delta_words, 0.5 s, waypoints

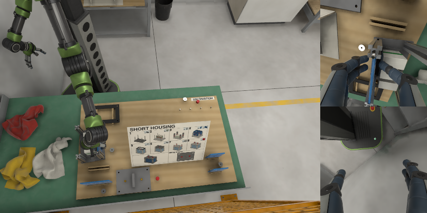R -820 1286 934, 0 100 0, -49 0 -87, 126, tips 0 -75 146, 12 74 147, -12 74 147. L -261 1111 254, 11 99 6, -97 12 -20, 23, tips 0 21 145, 12 -19 146, -12 -20 147. Base. Camera 2075, 6 91 41, 100 -7 0

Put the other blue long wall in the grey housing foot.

R right 0t500500500i500500500m500500500 L up 25 open 7t500503500i500496500m500496500 B500500500
